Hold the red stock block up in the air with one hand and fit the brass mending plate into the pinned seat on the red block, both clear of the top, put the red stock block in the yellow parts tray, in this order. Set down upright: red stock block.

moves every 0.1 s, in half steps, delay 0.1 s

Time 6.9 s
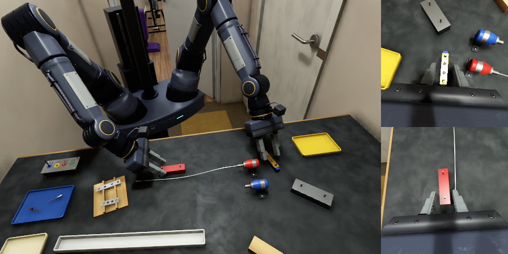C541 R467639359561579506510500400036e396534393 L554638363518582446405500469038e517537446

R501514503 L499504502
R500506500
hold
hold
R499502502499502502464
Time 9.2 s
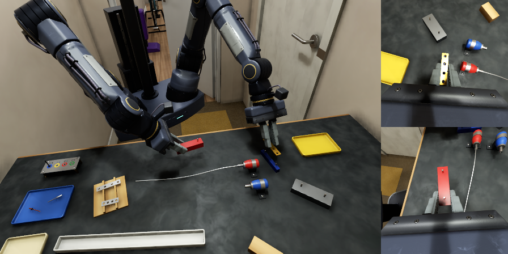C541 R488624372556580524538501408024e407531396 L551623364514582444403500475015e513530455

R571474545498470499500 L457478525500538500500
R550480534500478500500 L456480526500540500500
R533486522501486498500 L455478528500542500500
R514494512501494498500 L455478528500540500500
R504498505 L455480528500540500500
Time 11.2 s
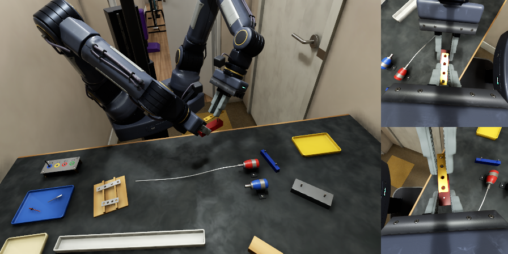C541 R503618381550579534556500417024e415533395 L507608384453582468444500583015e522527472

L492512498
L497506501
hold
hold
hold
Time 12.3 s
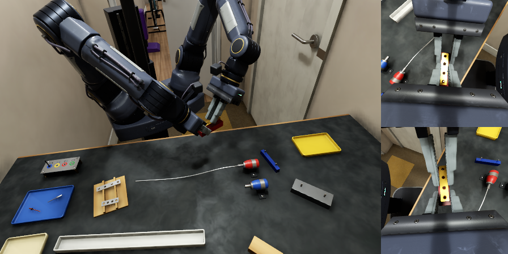C541 R503618381550579534556500417024e415533395 L506611383452581467444500583015e522528471

L499508502
L499510502
L499514502
L499518502
hold
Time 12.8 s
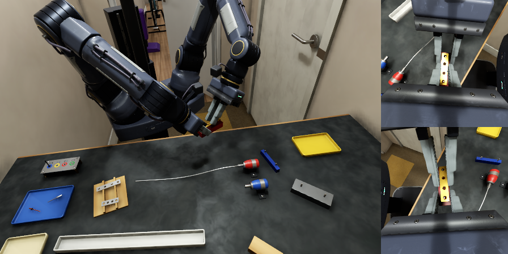C541 R502619381549580534556500417024e415533395 L506613383452581467444500583015e523528470

L499516502
hold
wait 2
L499506502
L499498502
L499492502
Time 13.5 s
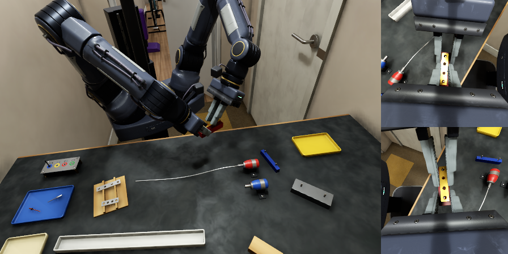C541 R503619381549580533556500417024e415533395 L507612383452581467444500583015e523528470

L497490501
hold
hold
L499500502
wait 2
L499500502502500501500
L498498504503502499500
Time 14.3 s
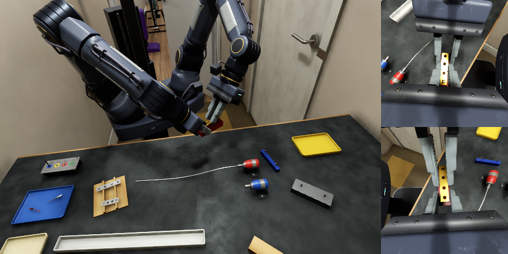C541 R503618381550579534556500417024e415533395 L506611383452581468444500583015e522528471

L500500504
L499504502500500500500
L499506502
L499508502
L499508502
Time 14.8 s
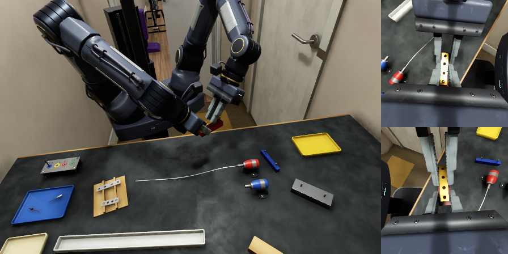C541 R503618381550579534556500417024e415533395 L506611383452582469444499583015e522528470

L499510502
L499512502
L499514502
L499510502
L499506502
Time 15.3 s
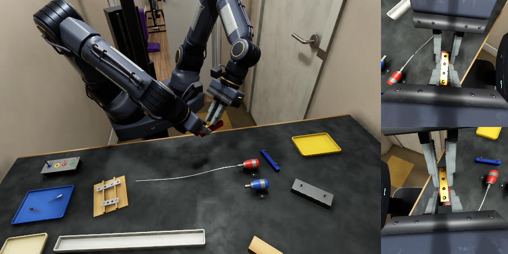C541 R503618381550579534556500417024e415533395 L506614383452582469444499583015e523529469

hold
hold
hold
L499500502500500500515
hold
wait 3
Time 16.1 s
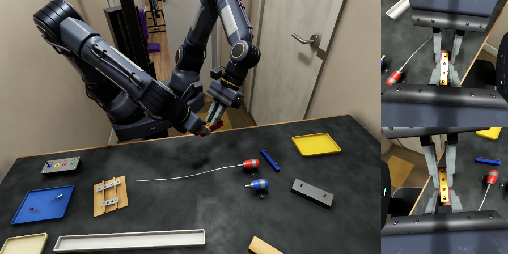C541 R503618381550579534556500417024e415533395 L506614383452582469444499583026e523529469

hold
L499498502
L501492503
L504480509
L511466517
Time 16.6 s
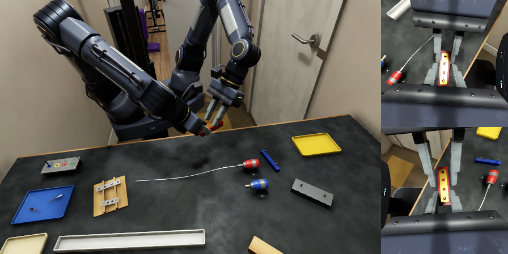C541 R503618381550579534556500417024e415533395 L507612384452582469444499583030e523528471

R502500496500502500500 L517456527
R509502487500506500500 L521448536
R523504469500514500500 L520452538
R539504453500524500500 L517464532
R549504438498532499500 L509480521
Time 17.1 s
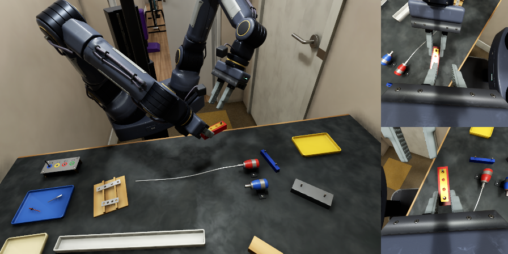C541 R507619375553580529548500412024e418534394 L512600391452582468444499583030e521526481

R554506429499536497500 L503492511
R556506426499538497500
R557506424498538499500
R557506424498538499500
R557506424498538499500
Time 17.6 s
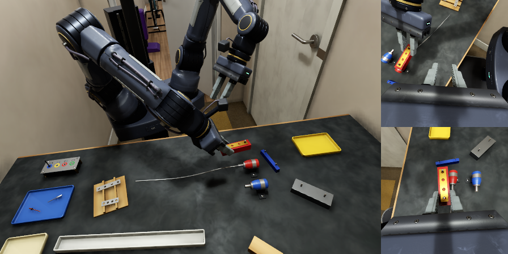C541 R522620355560580510517500402024e430540391 L512599393452582469444499583030e521525482

R553504426498538499500
R550504432498536499500
R540504442499530497500
R529502459499520497500
R517500477498512499500
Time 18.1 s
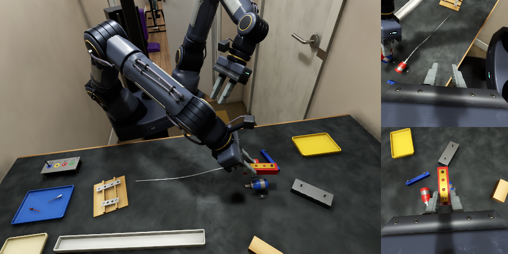C541 R534621339561579493490500401024e443547391 L512599392452582469444499583030e521525482

R507500492
hold
hold
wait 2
B500501501
B500509510
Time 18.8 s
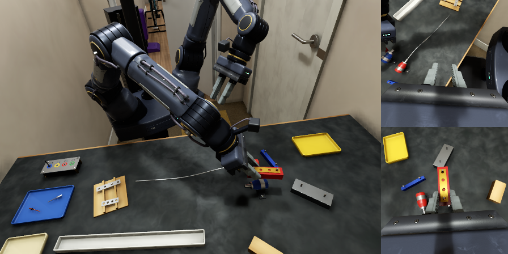C541 R535622338560579492488499401024e445548392 L512599393452582469444499583030e521525482

B498524525
B497539541
B496550552
B495553556
B495548550
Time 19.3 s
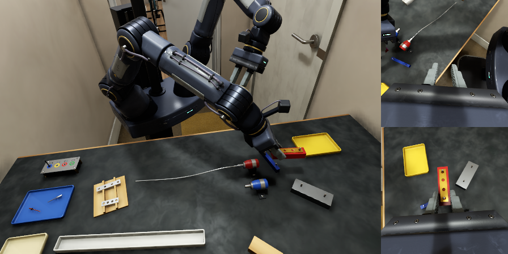C541 R566622361561579499500499400024e473548405 L537599413456582463434499575030e536525506

B497537540
B499521523
hold
hold
hold
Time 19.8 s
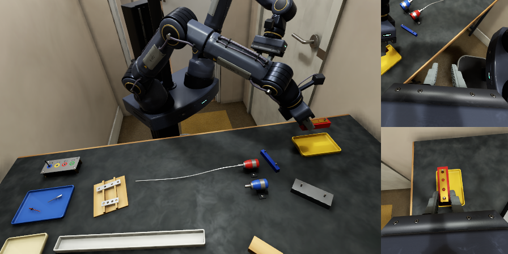C541 R586622381561579505510499400024e487548413 L553599429460582459427499569030e542525519

hold
hold
hold
R499502502
R504514498
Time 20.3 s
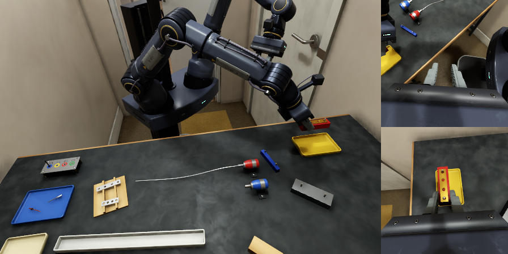C541 R587622381561579505510499400024e487548413 L553599429460582459427499569030e542525519

R511528494
R519548487
R523560486
R519562487
R511550494
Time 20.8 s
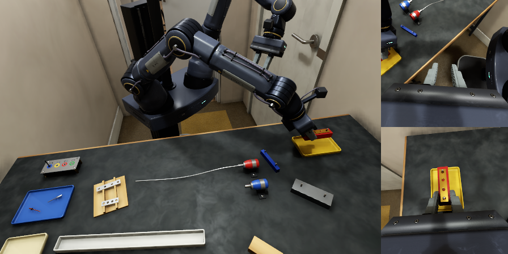C541 R591634378560580505510499400024e493557410 L553599429460582459427499569030e542525519

R503538500
R500528500
R499516502
R499510502500500500518
hold
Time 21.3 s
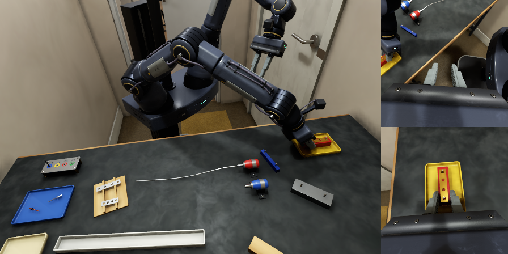C541 R592640378561579505510499400024e494560408 L553599429460582459427499569030e542525519

hold
hold
hold
hold
R497494500
R494486500
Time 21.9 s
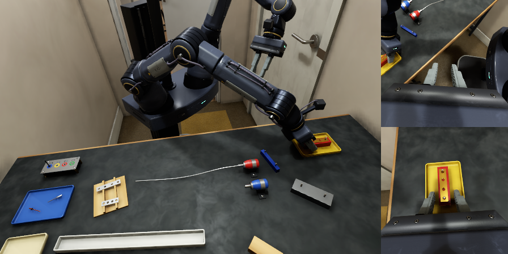C541 R592640378561579505510499400042e494560409 L553599429460582459427499569030e542525519

R489470501
R484454500500500500533
R477436499
R469426499
R463422497
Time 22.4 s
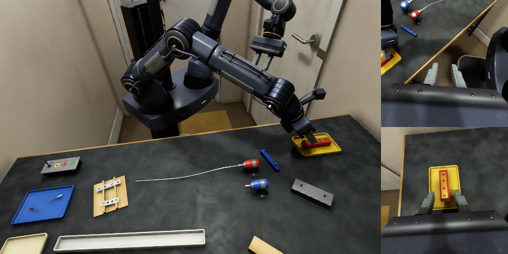C541 R587627378561579505510499400059e488551411 L553599429460582459427499569030e542525519

R464428498
R472444499
R482464500
R490484499
hold
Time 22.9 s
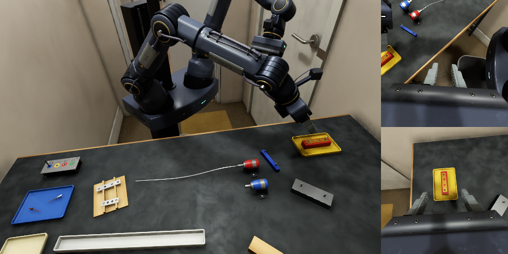C541 R581614377561579505510499400075e482544413 L553599429460582459427499569030e542525519

hold
hold
hold
hold
hold
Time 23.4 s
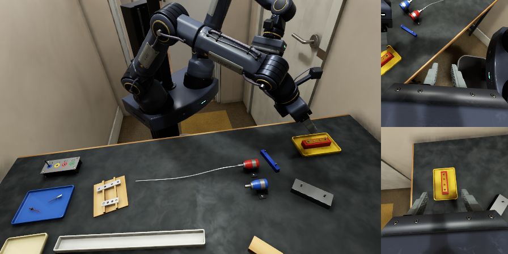C541 R581614377561579505510499400075e482544413 L553599429460582459427499569030e542525519

hold
hold
hold
hold
hold
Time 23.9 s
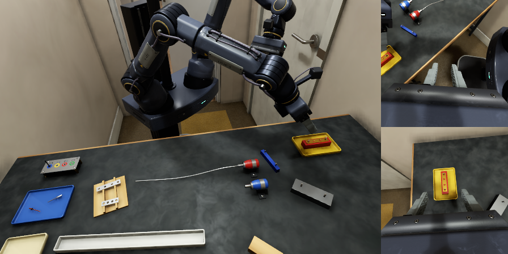C541 R581614377561579505510499400075e482544413 L553599429460582459427499569030e542525519

done
